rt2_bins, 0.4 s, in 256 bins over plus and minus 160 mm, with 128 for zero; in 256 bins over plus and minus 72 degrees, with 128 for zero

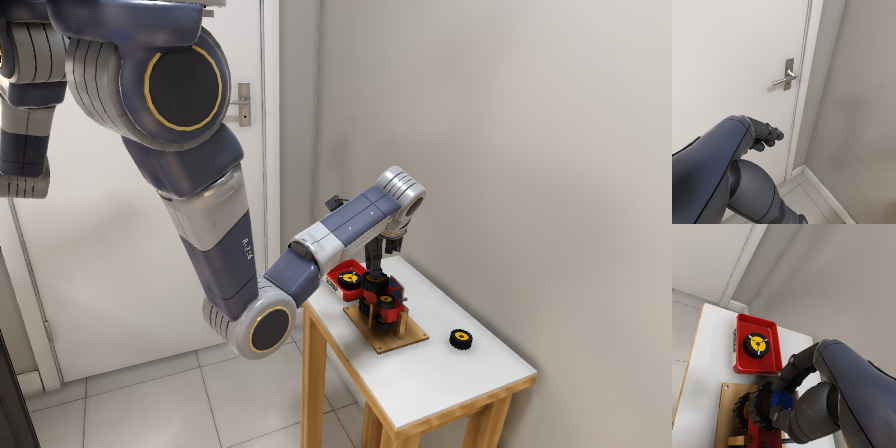R 528 -103 129, 0 0 -100, 70 71 0, 13, tips 14 33 123, 23 59 124, 6 64 125, -10 43 56, -22 42 51. L 306 420 435, 55 -35 -76, -58 -81 -5, 96, tips 15 12 123, 21 -106 124, 4 -106 125, -13 -107 122, -28 -104 102. Base. Camera -68 -589 579, 64 64 -42, 73 -69 5

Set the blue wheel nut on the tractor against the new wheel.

0 130 130 128 129 129 44 255 128 128 128 128 128 128 128 128 128 128 128 128 128 128 128 128 128 128 128 128 128 0 128 128 128 128 128 128 128 128 128 128 128 128 128 128 128 128 128 128
